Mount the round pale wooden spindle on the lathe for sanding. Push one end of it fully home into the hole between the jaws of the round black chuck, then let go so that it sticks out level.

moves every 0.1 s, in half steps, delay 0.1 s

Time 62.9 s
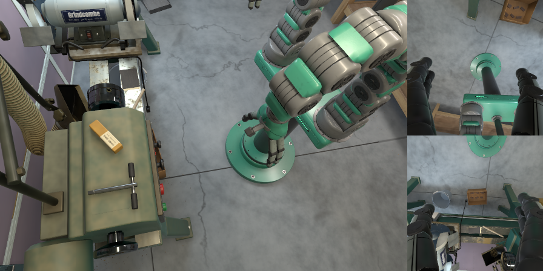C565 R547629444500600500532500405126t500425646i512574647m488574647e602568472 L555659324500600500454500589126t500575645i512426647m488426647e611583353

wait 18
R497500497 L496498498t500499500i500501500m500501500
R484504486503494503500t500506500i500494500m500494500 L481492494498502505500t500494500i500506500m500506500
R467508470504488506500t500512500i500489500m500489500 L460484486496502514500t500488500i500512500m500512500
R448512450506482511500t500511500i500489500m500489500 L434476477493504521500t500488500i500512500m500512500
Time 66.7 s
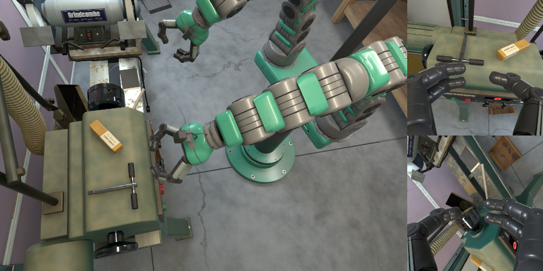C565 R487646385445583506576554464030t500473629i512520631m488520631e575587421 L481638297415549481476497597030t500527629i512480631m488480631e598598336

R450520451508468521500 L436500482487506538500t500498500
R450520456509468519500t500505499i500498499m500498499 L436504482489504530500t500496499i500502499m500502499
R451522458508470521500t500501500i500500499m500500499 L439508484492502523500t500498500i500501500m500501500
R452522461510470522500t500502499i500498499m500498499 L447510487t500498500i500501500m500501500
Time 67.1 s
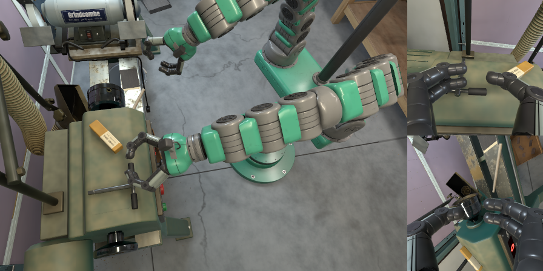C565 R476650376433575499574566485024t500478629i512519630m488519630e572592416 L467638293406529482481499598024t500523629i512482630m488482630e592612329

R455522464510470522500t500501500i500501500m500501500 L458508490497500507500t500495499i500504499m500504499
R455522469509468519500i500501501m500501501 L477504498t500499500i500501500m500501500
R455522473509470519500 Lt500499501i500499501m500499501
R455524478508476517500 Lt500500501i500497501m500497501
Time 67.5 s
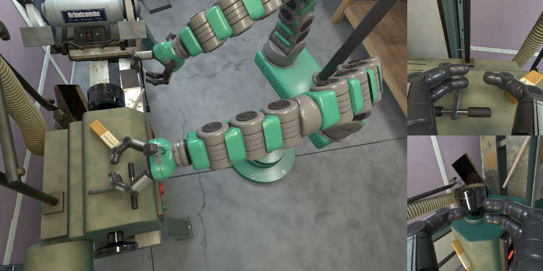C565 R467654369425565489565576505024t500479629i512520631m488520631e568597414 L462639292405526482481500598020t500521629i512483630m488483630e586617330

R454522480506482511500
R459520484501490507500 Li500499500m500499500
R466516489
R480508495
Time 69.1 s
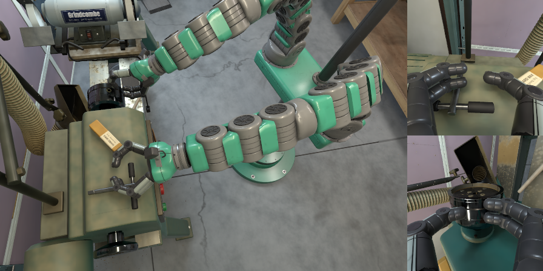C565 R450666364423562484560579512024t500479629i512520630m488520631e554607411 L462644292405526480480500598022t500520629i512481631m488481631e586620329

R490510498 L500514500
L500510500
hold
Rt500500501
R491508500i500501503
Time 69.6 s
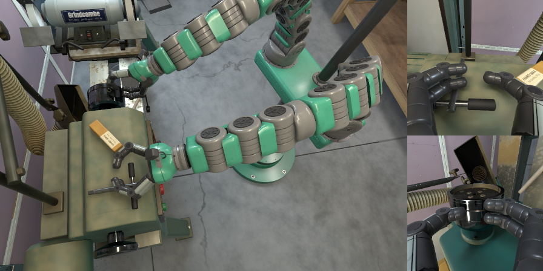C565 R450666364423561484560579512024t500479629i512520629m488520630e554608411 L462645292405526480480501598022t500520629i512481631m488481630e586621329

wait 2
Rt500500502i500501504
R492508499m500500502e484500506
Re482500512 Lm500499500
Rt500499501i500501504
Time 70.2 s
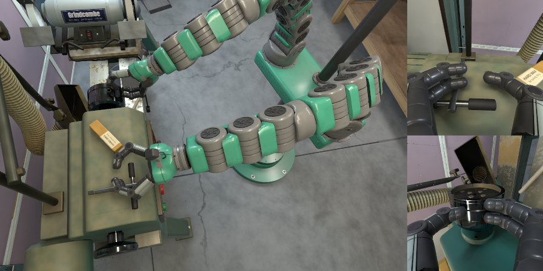C565 R450666364423562484560579512024t500479630i512520629m488520630e553607412 L462645292405526480480501598022t500520629i512481631m488481630e586621329

Rm500501501
Re483504510
Re478506514 L499506502
Ri500502505
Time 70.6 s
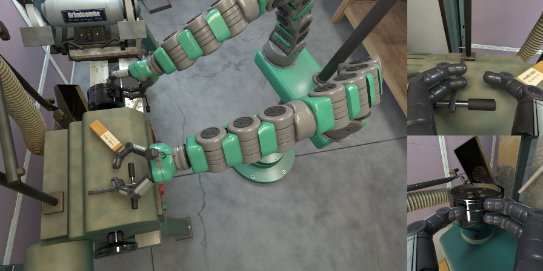C565 R450666364423562485560579513024t500479630i512520630m488520631e552606413 L462645292405526480480501598022t500520629i512481631m488481630e586621329

Lm500499501
R490508498e484510512 L500506500
Re480512515
Rm500501501
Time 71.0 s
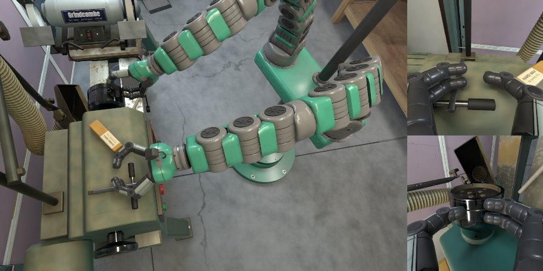C565 R450666364423562484560579512024t500479630i512520630m488520631e549607416 L462645292405526480480501598022t500520629i512481631m488481631e586621329

R492510499499500508500i500503505e496510505 L501508498
R496514500495500522500e516510498 L501508492
R500518500492500532500t500500499e531512485 L502506486
R502522501492498532500i500505506e539520471 L503506479
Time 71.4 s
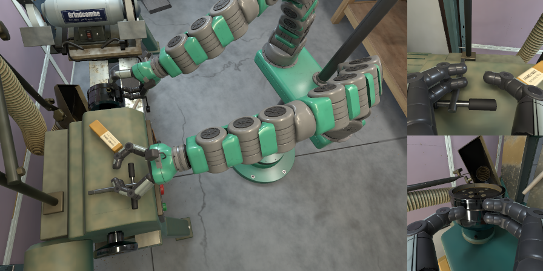C565 R451667364415550483549586510023t500479630i512517629m488519630e553608415 L462645291405526481480501598021t500520629i512481631m488483630e586621329

R500524500493498530500m500502502e540532459 L505506474
R499524502494500528500i500508506e542544451 L506506472m500496501
R497528503495500526500e537554451 L505508474
R494526504494500528500i500510506m500503502e530564452 L505508474m500496502
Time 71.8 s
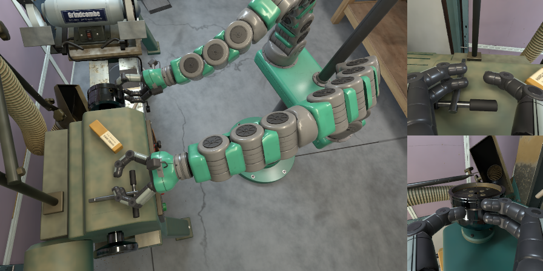C565 R452670364407531481530595506023t500479629i512517630m488520630e563615406 L464645285405526481480501598021t500520629i512481631m488483630e586623327

R492524503492500532500i500510506e527576451 L505506469m500495502
R492526503493500536500e522590451 L507506464
R490524498492500538500i500509506e507594455 L507506466
R490522498492500538500t500500501 L503504473m500494503
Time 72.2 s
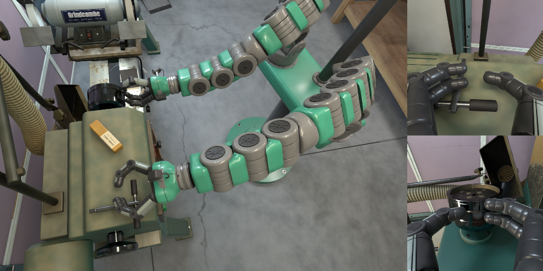C565 R453674365402504480504600501025t500480628i512522631m488521631e569631397 L465645279405526481480501598021t500520629i512481631m488483630e585626325

R488520497491500540500i500506505 L501498483
R486518496491500540500t500499502 L505490494
R486518496491498540500i500503503 L521482498496500498500
R489514495493498536500t500500501i500496499m500498499 L533476499488504497500m500501499
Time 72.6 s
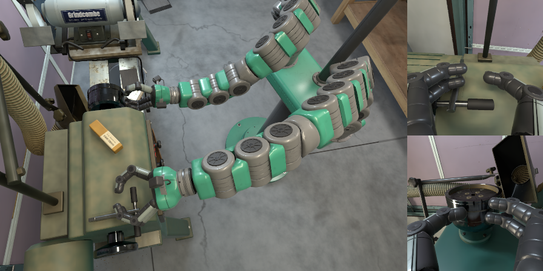C565 R453677365404480480480598496028t500480628i512528633m488522631e566649390 L467644277406526480480502598024t500520629i512481631m488477632e586624324

R498510499495500522500t500503500i500491497m500495498 L534476498478508495500m500503498
R509504504497500507500t500507497i500487494m500492496 L528486497471512491500
R519506515497502492500t500509496i500488494m500491496 L525494498467512490500
R524508524498504479500t500496502i500499500m500502501 L528496497466512489500m500501500
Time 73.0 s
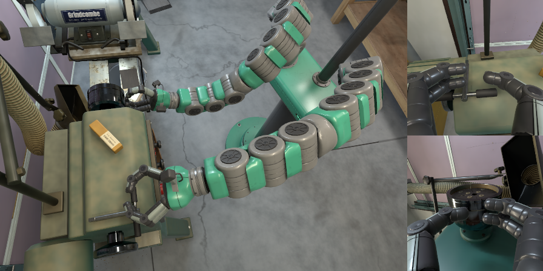C565 R454679366406473481474596494013t500486626i512517628m488515628e565654389 L473640277406527481487521597022t500520629i512481631m488480631e594620322

R523504528498506471500 L529496493466512489500m500501500
R521504527498506464500i500505503 L528496491465514491500
R519506526497508462500m500503501e531422525 L526500490467514492500
R518504528497508462500 L525502489467512490500
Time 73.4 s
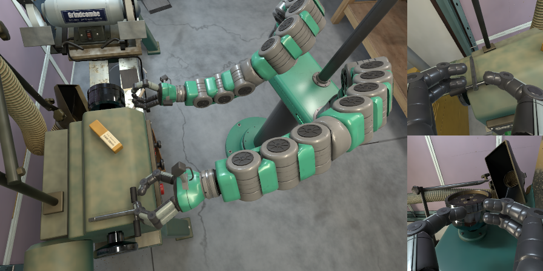C565 R459681372401495485496600493024t500479630i512520630m488519630e573642392 L479640276406529483498545589022t500520629i512481631m488481631e599619319

R516506529498508460500 L525500489466510489500
R513508530498506460500 L523500488465512491500
R511508529496506459500 L524504486467512492500
R509514528498508460500 L519506487467512490500
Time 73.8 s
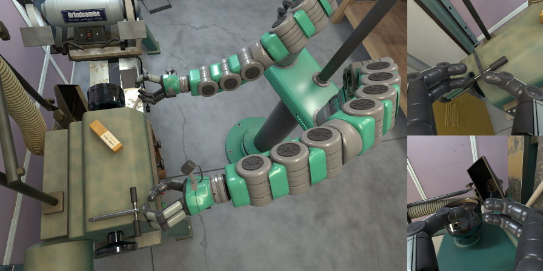C565 R462683378403522490523597490024t500479630i512520631m488520630e576627399 L484641273406531483508566575022t500520629i512481631m488481631e603618317

R506512525497506462500 L516506488466512489500
R505510524497506462500 L515508487466512489500
R502514525497506462500 L511510485467512490500
R500518524498506460500e426446581 L508512486467512492500
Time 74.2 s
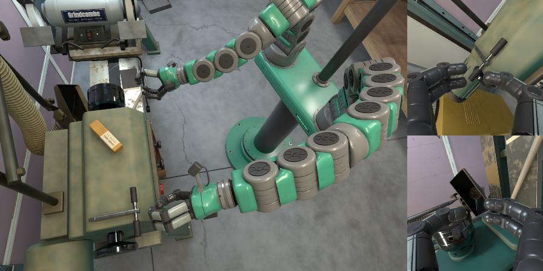C565 R463687384413550495550585486024t500479630i512520631m488520630e567613411 L487643270408534483521582553022t500520629i512481631m488481631e605618316

R496520523497506462500e423464579 L505512485465512491500
R495520520497504462500e426482572 L502510486465512491500
R495526522499504462500e430496563 L497510488467512490500
R491524516498506464500 L493510490467512490500
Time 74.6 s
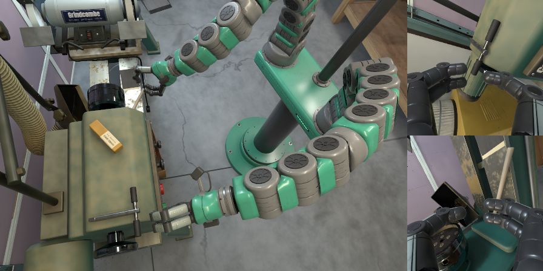C565 R462691387428569496569570482024t500479630i512520631m488520630e552608427 L487645267408536483529590532022t500520629i512481631m488481631e603620316

R491528516499506462500 L490512489467510490500e483500499
R489526515499506462500 L488512488471508491500
R487526514498506464500 L485514489478506495500
R486530511500508465500 L483510494486506496500
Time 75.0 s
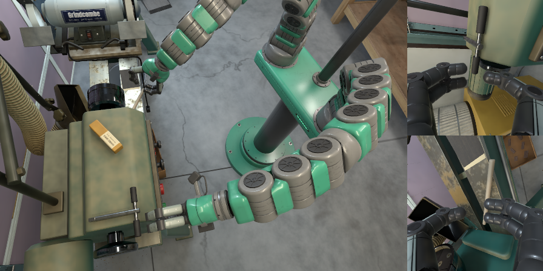C565 R461698391450587497585548478024t500479630i512520631m488520630e539614433 L485647265409537481536593511022t500520629i512481631m488481631e599621316

R485532509500508465500 L489504495
R487530505500508465500e461538450 L494502499498500499500
R487526505501506468500e461538445
R487526501502506470500e459544444
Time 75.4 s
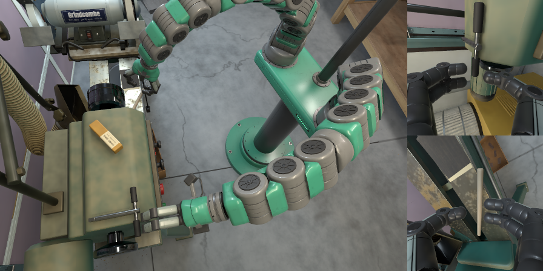C565 R459704393475597497593524473024t500479630i512520631m488520630e530623425 L483648265409537481537593508022t500520629i512481631m488481631e597622317

R489526500500506471500e457552450
R489524500501506474500e453556457 L500500500
R493524497499504478500e453552468
R495532496499502482500e459540484 L500500500
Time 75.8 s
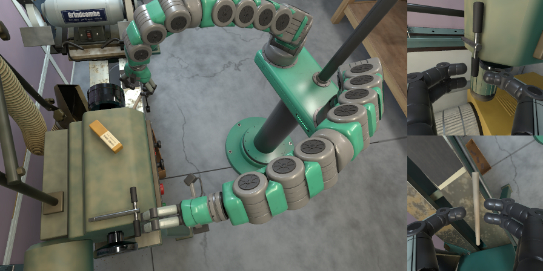C565 R457710392495600496595503469024t500479630i512520631m488520630e521634417 L483648265409537481537593508022t500520629i512481631m488481631e597622317

R497530497500502489500e469526495
R497516501e484510502
R498504499501500498500e496502500
Re497500501
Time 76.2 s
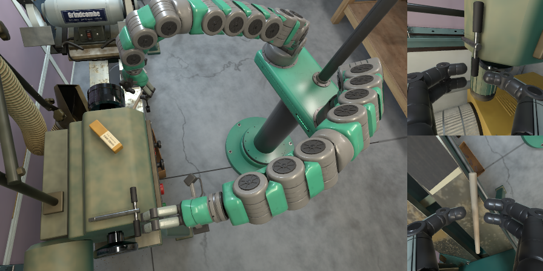C565 R457713392499600497595500469024t500479630i512520631m488520630e517637417 L483648265409538481537593508022t500520629i512481631m488481631e597622317

L500500500
hold
R499506502 L496502498
R498522504 L485508493500502500500
R498534504 L476514489
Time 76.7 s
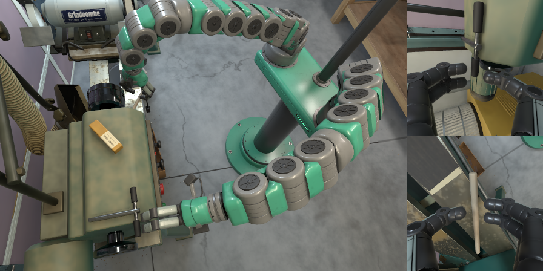C565 R457715392499600497595500469024t500479630i512520631m488520630e516638417 L482648264409538482537593508022t500520629i512481631m488481631e595624317

R499538502 L472514490
R500532500 L472510494499500502500
R500524500 L478508495
R500514500 L486504496
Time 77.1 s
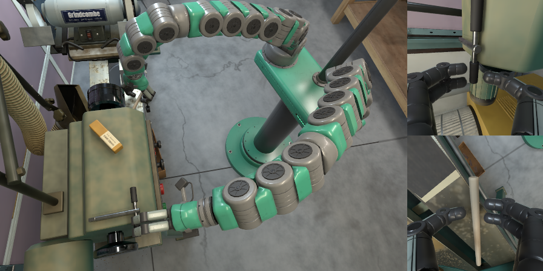C565 R457722393499600497595500469024t500479630i512520631m488520630e515640417 L477651262409537482536593507022t500520629i512481631m488481631e587629318

hold
R500504500
hold
R500504500
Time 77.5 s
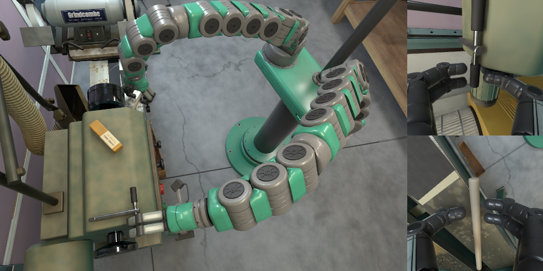C565 R457722393499600497595500469024t500479629i512520631m488520630e515640417 L476651262409537482536593507022t500520629i512481631m488481631e586630318

Rt500505501i500496500m500496501 Lt500496500i500505500m500504500
Rt500506501i500495500 Lt500495500m500505500
Ri500495500m500495501 Li500505500m500505500
Ri500495500m500495500 Lt500497500i500505500m500505500
Rt500502500i500495500m500495500 Lt500497500i500501500m500505500
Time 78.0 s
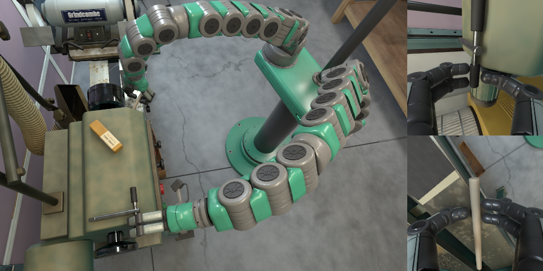C565 R457722393499600497595500469014t500485629i512515631m488515630e515640417 L476651262409537482536593507013t500516629i512485631m488485631e586630318

Rt500502500i500495500m500495500 Lt500497500m500500499
Rt500500501i500500499m500500501 Lt500498498i500504498m500503498
Rt500502498i500496497m500498498 Lt500493494i500509495m500507495
Rt500507495i500491495m500494496 Lt500489492i500513493m500512494
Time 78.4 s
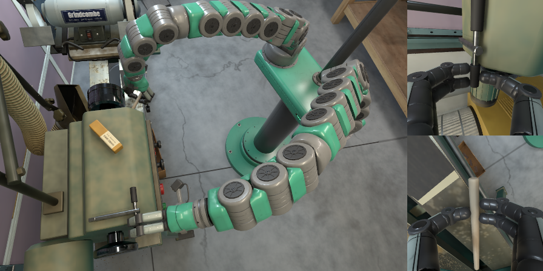C565 R457722393499600497595500469011t500486629i512514631m488512630e515640417 L476651262409537482536593507010t500514629i512486631m488486630e586630318

Rt500512492i500487493m500489494
Rt500510494 Lt500488493i500512494m500511495
Rt500510495i500487494 Li500512494m500511495
hold
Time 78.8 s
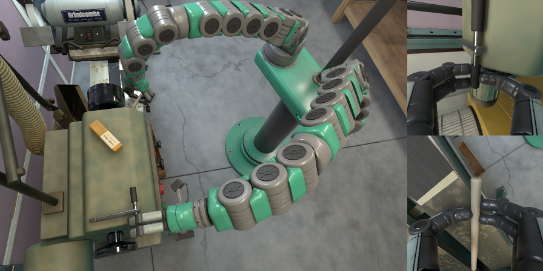C565 R457722392499600497595500469007t500488627i512513630m488511629e515640417 L476651262409537482536593507008t500513628i512488630m488488630e586630318

hold
Ri500487493m500490495
R497498501 L502498501
R496492505 L511490505
R494484508499500502500 L523480512e528480506
R492480512499496506500 L535476520e541476512
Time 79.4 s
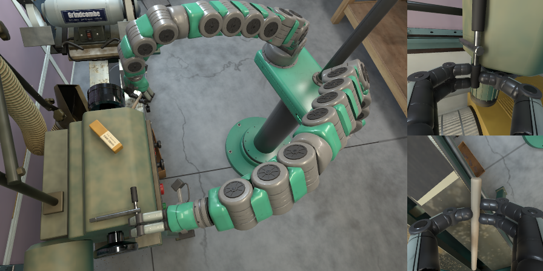C565 R456721393499600497595500469007t500488627i512512630m488511629e515639418 L478650264409537482537593507008t500513628i512488630m488488630e589627319

R492482514500494509500t500509495m500490495 L540476524501500498500
R491484516501494512500t500506498i500491496m500493497 L541480527
R489484519501494513500 L540480533502500496500
R485484519502492516500t500506497 L541484545
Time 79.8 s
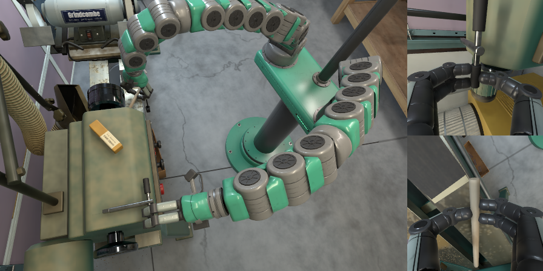C565 R455718396492600497596507472007t500488628i512512630m488511630e518634422 L485646269409538482537593507008t500513628i512488630m488488630e602620318

R483486523501490518500t500507495 L543486550502502496500
R479482523502488521500m500492496 L545488555502502496500
R477478527502486525500t500509494i500491495 L550494570502502495500e570460505
R474476528501484527500t500507496i500493496m500493497 L551498582e569460518
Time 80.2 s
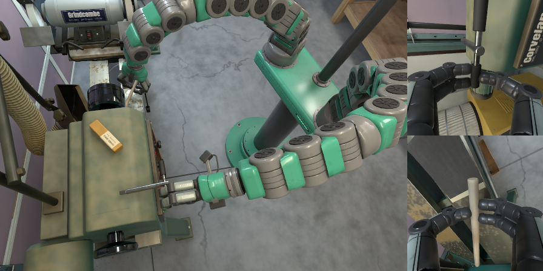C565 R450715401480598498596520480007t500487628i512511630m488511630e520627429 L494643280410539481539592508008t500513628i512488630m488488630e617611318

R471468531500482530500t500508495i500492495m500493496 L548498594502502496500e560454533
R469466530501482531500 L543506596502502495500
R471460526501482531500t500510494i500491495m500492495 L535512603502502495500
R470456522501482531500t500511493i500490494m500491494 L530518605502502495500
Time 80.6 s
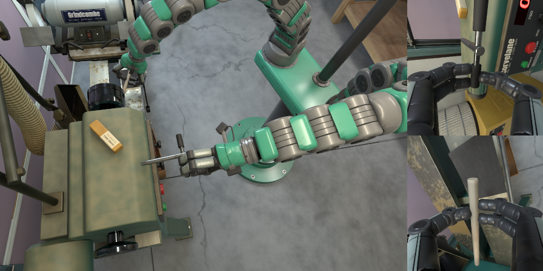C565 R443707407457590495590543494007t500487628i512511630m488511630e525620438 L505643302411542481541591508008t500513628i512488630m488488630e626599329

R469454519501482531500m500490494 L520526607502502495500
R473450516501482531500t500513493i500488494m500489495 L511532608503502493500
R471442511501482533500 L502534608
R472442505502480534500e523480528 L494538607504502495500
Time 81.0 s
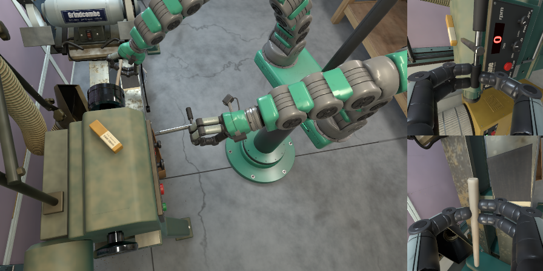C565 R437698410440580491580560504006t500487628i512511630m488510630e530614444 L507648322413545481544589508008t500513628i512488630m488488630e625592350

R471438502502480534500 L482544604503500493500
R475434497501482531500 L470546601
R478438495500484529500 L460548594502500495500
R481442494500484524500t500512493i500489494 L451550585502500495500
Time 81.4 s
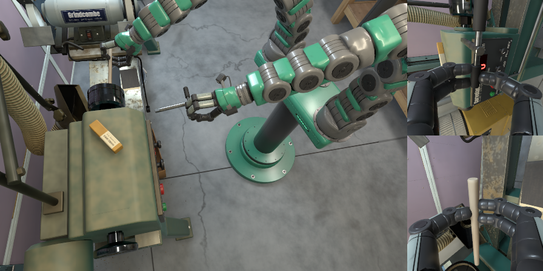C565 R431685410426565484563576515006t500487629i512511630m488510630e534610447 L503657343414548481547588509008t500513628i512488630m488488630e615593370

R486456496502490516500m500489494 L441548568
R495468498t500513492m500489493 L438544551502502496500
R499482497499498502500t500510494i500491495m500491495 L448536527
Rt500509495i500492496m500492496 L462526511
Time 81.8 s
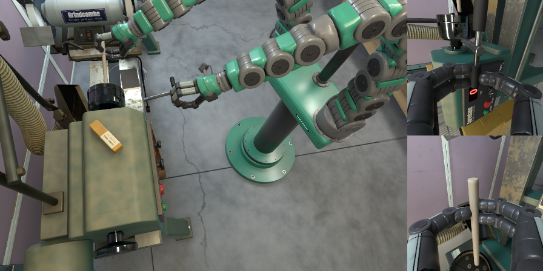C565 R429676409421558480554582519006t500487629i512511630m488510630e536608448 L491667357416551482550586510008t500513628i512488631m488488630e602599381

L478516501
hold
R500500500
hold
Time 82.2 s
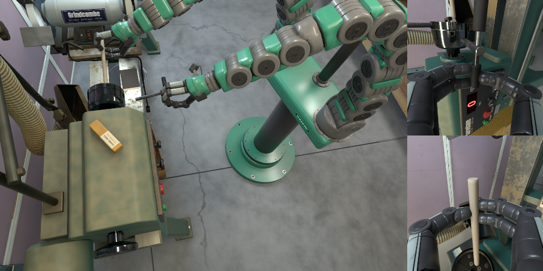C565 R429675409421557479554582519007t500487629i512511631m488510630e536608448 L487670357416551482550586510008t500513628i512488631m488488630e598600381

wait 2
R503500497496500498500 L495494502
R506498492495500498500 L488490503501500498500
R506498487492500499500 L479484504503500499500
R505498485492498499500 L475480502503500497500
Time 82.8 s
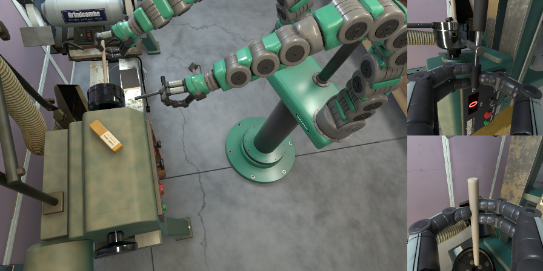C565 R430675408421558477555582517007t500487629i512511631m488510630e536608449 L486668358416552483551585510008t500513628i512488631m488488630e597600380

R504500486493498497500 L472484503503502497500
R500502489 L473490501503502497500t500489494i500512493m500512493
R499502493498500499500 L478496499
L486500498503500499500
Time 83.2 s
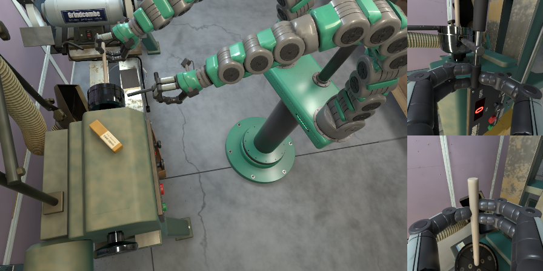C565 R430675405422558474556582514007t500487629i512511631m488510630e535609450 L480665358417554485553584512008t500513628i512488630m488488630e594599376

L493504497
hold
hold
hold
